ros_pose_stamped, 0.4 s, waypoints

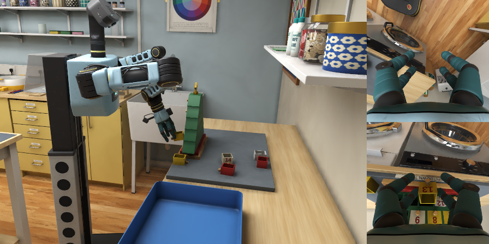R 364 6 947, 42 -5 -91, 12 99 0, 48, tips 18 -32 131, 19 32 131, -19 25 133, -19 -26 133. L 303 400 1081, -1 0 -100, -30 95 0, 50, tips 19 33 131, 19 -33 131, -19 -33 131, -19 33 131. Base. Camera 313 -1292 1417, 8 95 -30, 100 -8 2
right_pose: {position: {x: 0.3644, y: 0.0058, z: 0.9467}, orientation: {x: 0.057, y: 0.974, z: -0.012, w: 0.217}}
right_gripper: {position: 0.0480}
right_thumb: {thumb_x: 0.0183, thumb_y: -0.0321, thumb_z: 0.1314}
right_index: {index_x: 0.0186, index_y: 0.0320, index_z: 0.1312}
right_middle: {middle_x: -0.0186, middle_y: 0.0253, middle_z: 0.1328}
right_ring: {ring_x: -0.0186, ring_y: -0.0260, ring_z: 0.1329}
left_pose: {position: {x: 0.3028, y: 0.3998, z: 1.0809}, orientation: {x: 0.151, y: -0.989, z: -0.001, w: 0.003}}
left_gripper: {position: 0.0495}
left_thumb: {thumb_x: 0.0186, thumb_y: 0.0329, thumb_z: 0.1308}
left_index: {index_x: 0.0186, index_y: -0.0329, index_z: 0.1309}
left_middle: {middle_x: -0.0186, middle_y: -0.0331, middle_z: 0.1313}
left_ring: {ring_x: -0.0186, ring_y: 0.0332, ring_z: 0.1312}
base: {forward: 0.0000, left: 0.0000, turn_left: 0.000}

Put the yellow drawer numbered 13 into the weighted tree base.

right_pose: {position: {x: 0.3748, y: 0.0036, z: 0.9477}, orientation: {x: 0.056, y: 0.974, z: -0.016, w: 0.219}}
right_gripper: {position: 0.0479}
right_index: {index_x: 0.0186, index_y: 0.0315, index_z: 0.1311}
right_middle: {middle_x: -0.0186, middle_y: 0.0124, middle_z: 0.1299}
right_ring: {ring_x: -0.0186, ring_y: -0.0130, ring_z: 0.1301}
left_gripper: {position: 0.0487}
left_thumb: {thumb_x: 0.0186, thumb_y: 0.0330, thumb_z: 0.1308}
left_index: {index_x: 0.0186, index_y: -0.0331, index_z: 0.1309}
left_middle: {middle_x: -0.0186, middle_y: -0.0329, middle_z: 0.1313}
left_ring: {ring_x: -0.0186, ring_y: 0.0329, ring_z: 0.1311}
base: {forward: 0.0000, left: -0.0001, turn_left: 0.000}
